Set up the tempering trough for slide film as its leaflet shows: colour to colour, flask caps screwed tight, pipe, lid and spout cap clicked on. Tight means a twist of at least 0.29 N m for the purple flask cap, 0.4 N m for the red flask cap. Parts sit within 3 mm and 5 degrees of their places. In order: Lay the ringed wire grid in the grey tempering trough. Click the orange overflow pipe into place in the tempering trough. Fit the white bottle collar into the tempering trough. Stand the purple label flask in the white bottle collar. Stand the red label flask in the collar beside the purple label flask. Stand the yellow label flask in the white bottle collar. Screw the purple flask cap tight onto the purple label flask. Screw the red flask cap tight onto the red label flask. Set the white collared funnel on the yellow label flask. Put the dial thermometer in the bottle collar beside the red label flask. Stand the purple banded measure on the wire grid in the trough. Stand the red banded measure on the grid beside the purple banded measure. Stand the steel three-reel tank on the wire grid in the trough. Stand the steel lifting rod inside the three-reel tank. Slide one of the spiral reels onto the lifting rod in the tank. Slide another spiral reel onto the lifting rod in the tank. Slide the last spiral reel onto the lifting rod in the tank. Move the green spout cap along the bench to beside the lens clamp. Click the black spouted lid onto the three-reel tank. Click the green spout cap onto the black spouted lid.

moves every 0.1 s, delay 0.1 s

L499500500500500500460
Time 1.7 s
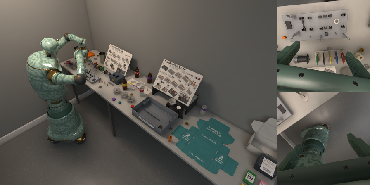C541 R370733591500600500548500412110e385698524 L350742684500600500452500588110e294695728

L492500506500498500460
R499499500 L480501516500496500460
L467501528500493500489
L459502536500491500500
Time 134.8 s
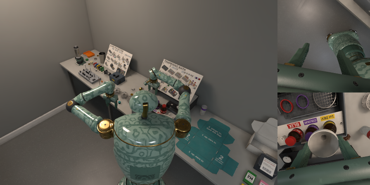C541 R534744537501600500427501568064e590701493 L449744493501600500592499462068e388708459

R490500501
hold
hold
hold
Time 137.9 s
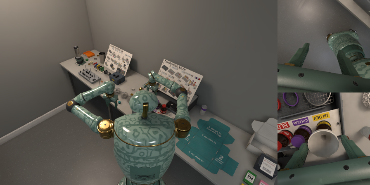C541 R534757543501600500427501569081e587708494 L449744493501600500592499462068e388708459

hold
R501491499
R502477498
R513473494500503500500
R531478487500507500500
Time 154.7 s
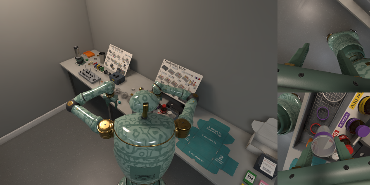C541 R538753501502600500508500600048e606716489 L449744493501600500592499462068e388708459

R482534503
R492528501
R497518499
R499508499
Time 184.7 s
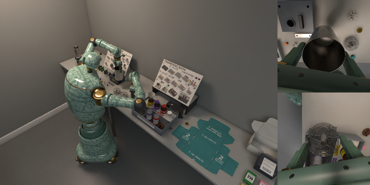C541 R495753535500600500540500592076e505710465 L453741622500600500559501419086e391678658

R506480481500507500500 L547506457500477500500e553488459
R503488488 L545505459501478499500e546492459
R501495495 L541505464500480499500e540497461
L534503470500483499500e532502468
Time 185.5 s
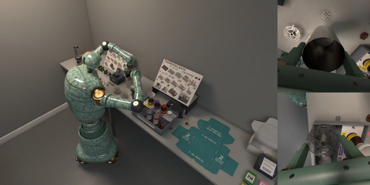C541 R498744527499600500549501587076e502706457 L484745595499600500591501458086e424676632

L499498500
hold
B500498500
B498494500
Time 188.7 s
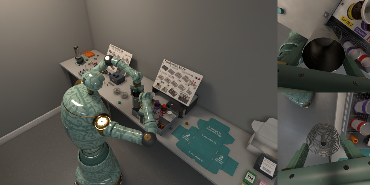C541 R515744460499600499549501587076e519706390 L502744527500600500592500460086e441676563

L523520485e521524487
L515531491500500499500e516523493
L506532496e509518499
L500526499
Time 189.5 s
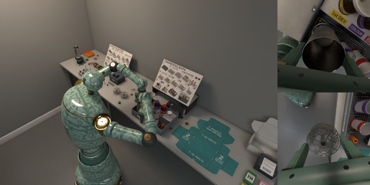C541 R515744460499600500549501587076e519706390 L511759521500600500592500460086e451689558

hold
hold
hold
L498498500
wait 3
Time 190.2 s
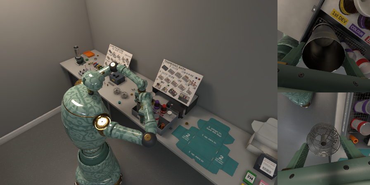C541 R515744460499600500549501587076e519706390 L511759521500600500592500460086e451689558

L499504501
L499510501
L499512501
L499510500
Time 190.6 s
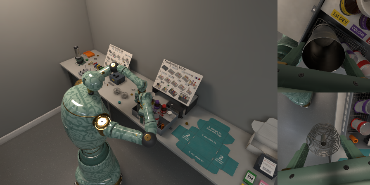C541 R515744460499600500549501587076e519706390 L511762521500600500592500460086e451690559

L499509500
L499507499
L499504499
hold
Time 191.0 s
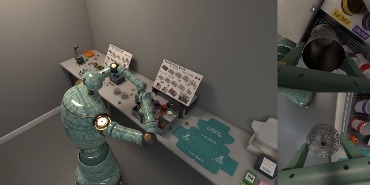C541 R515744460499600500549501587076e519706390 L511766521500600500592500460086e452692559

hold
hold
L500498500
hold
L500498500
L500499500
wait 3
L499499500500500500514
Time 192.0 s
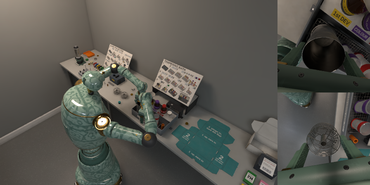C541 R515744460499600500549501587076e519706390 L511766521500600500592500460086e452693559

hold
hold
hold
L500491500
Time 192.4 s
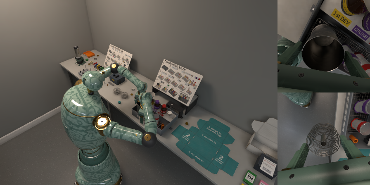C541 R515744460499600500549501587076e519706390 L511766521500600500592500460100e452693559

L500476500
L492465506e488478505
L480462517e477471517
L467472529500499500500
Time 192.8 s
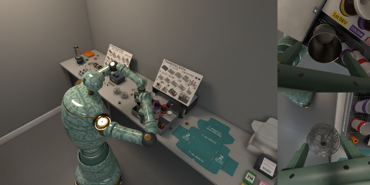C541 R515744459499600500549501587076e519707390 L509756523500600500592500460100e450688560

L458486537
L453499541
L453501542e455496540
L452501542e452497536
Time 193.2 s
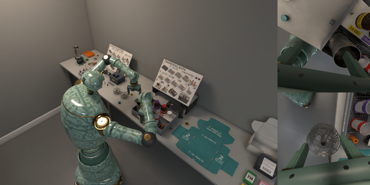C541 R515744460499600500549501587076e519706390 L492751538501600500592499461100e435681575

L451501542
L451501542500499501500
L451503543
L452502542
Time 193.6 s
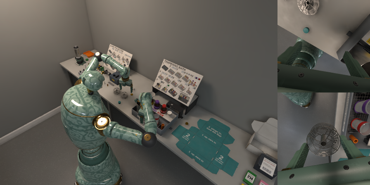C541 R515744460499600500549501587076e519706390 L472751556501600500592499462100e413681589

L451502542
L451501542e438517514
L451502542501499501500
L452502542
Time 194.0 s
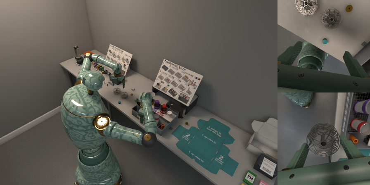C541 R515744460499600500549501587076e519706390 L452752573501600499592499462100e388688598

L453502542e442537502
L452502542
L451502542
L452502542
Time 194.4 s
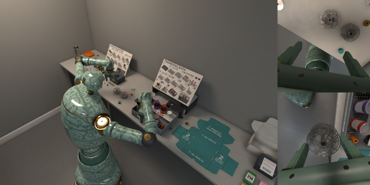C541 R515744460499600500549501587076e519706390 L433753590501600500593499462100e363703599

L452502542
L452502543501499501500
L452502542
L453502541
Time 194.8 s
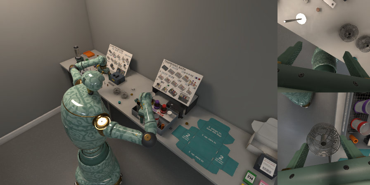C541 R515744460499600500549501587076e519706390 L413754608502600500593499463100e347718593

L456502538e482510487
L462501533e486502490
L470501526500499501500e490498493
L481501516e494498496
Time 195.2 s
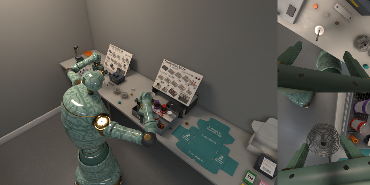C541 R515744460499600500549501587076e519706390 L397754622501600500593499463100e339724587

L490500508
hold
hold
hold
hold
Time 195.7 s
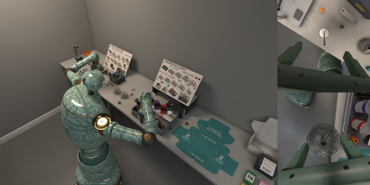C541 R515744460499600500549501587076e519706390 L393754625501600500593499464100e337723586

hold
L501500500
hold
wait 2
L500512497500500500460
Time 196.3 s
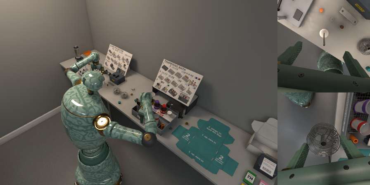C541 R515744460499600500549501587076e519706390 L394755625501600500593499464100e337723586

L501523496501500500460
L500528497501500500460
L500527498500500500466e498512496
L500523498
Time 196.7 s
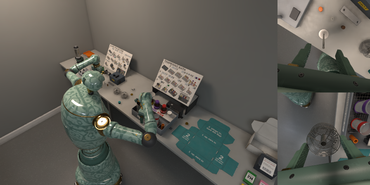C541 R515744460499600500549501587076e519706390 L394762624500600501593500464054e336725585

L500517499
L499509500
hold
hold
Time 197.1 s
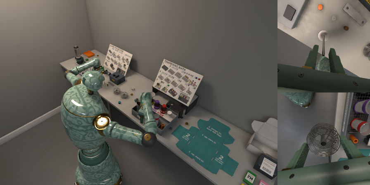C541 R515744460499600500549501587076e519706390 L394770624500600500593500464026e335728584

hold
L500500499500500500480
hold
hold
hold
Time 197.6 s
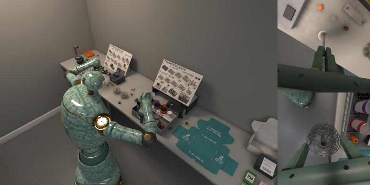C541 R515744460499600500549501587076e519706390 L394770624500600500593500464005e335728584

L500491500
L500477500500500500497
L508467492
L521465480
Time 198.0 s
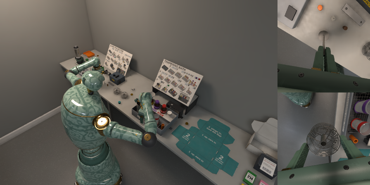C541 R515744460499600499549501587076e519706390 L394766624500600500593500464004e336727584

L533471470500501500508
L541479465500501500500
L544484462
L544486460
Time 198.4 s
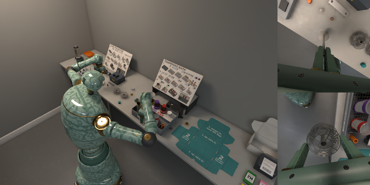C541 R515744460499600499549501587076e519706390 L406754613500600501593500463005e341719589

L544486460
L544486460
Re500499500 L545485460e542474515
L545485459499501500500e545469512
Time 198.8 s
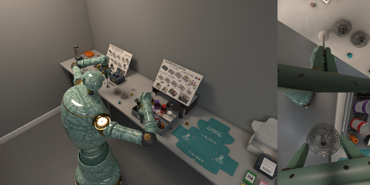C541 R515744460500600499549501587076e519706390 L424748597500600501593501463005e355711597

L544485460500501499500
L543486461
L544486461
L544486460
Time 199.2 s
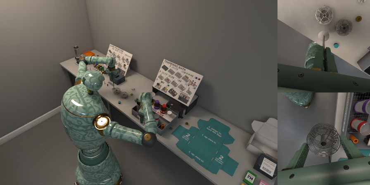C541 R515744460500600499549501587076e519706390 L443742581500600501593501462005e375699601

L545485460
L544485460
L545486460500501499500
L544486461
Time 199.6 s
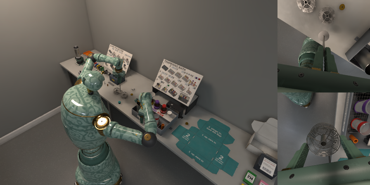C541 R515744460500600499549501587076e519706390 L461736564500600501593501462005e398689597

L544485460
L544485461
L545485461
L545485460499501499500e544485460
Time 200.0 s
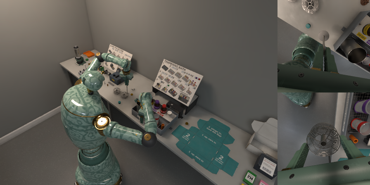C541 R515744460500600499549501587076e519706390 L479730548500600501592501461005e419682587

L545486461e541489458
L545486461
L542488463
L537493468
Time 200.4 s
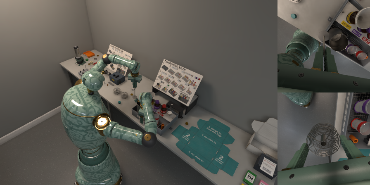C541 R515744460500600499549501587076e519706390 L498725532499600500592501461005e437677569

L528500476
L518506485
L509507493
L503504498
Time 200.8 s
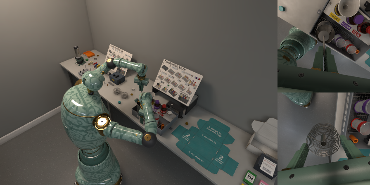C541 R515744460499600500549501587076e519706390 L510724521500600500592500460005e447679556

hold
hold
hold
hold
L498511501
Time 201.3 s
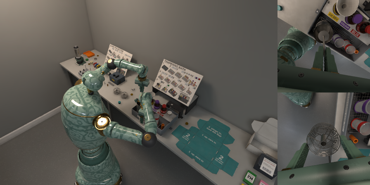C541 R515744460499600500549501587076e519706390 L511725521500600500592500461005e448680555

L497522502
L498530501
L499531500
L499532499
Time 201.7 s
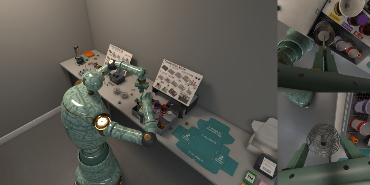C541 R515744460499600500549501587076e519706390 L510735521500600500592500461005e449684558

L499531500e503515506
L499532500e504514504
L499531500
L499531500
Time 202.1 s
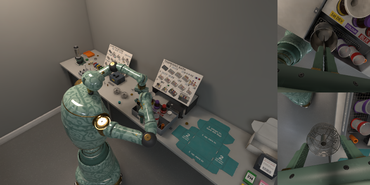C541 R515744460499600500549501587076e519706390 L510749521500600500592500461005e450690561

L500529500
L499523499
L499517499
L499513500
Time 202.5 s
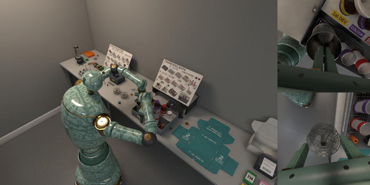C541 R515744460499600500549501587076e519706390 L510760521500600500592500461005e452698563

L499511500
L499506500
hold
hold
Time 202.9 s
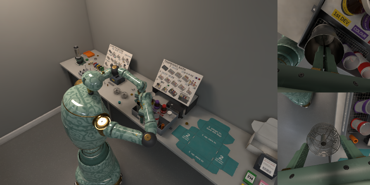C541 R515744460499600500549501587076e519706390 L510764521500600500592500461005e452700563

hold
hold
L500501500
L500503500
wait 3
L500500499
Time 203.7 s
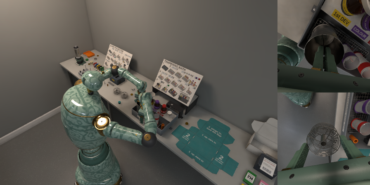C541 R515744460499600500549501587076e519706390 L510764522500600500592500461005e452701563

L500498499
L500497499
L500498499
L500500499
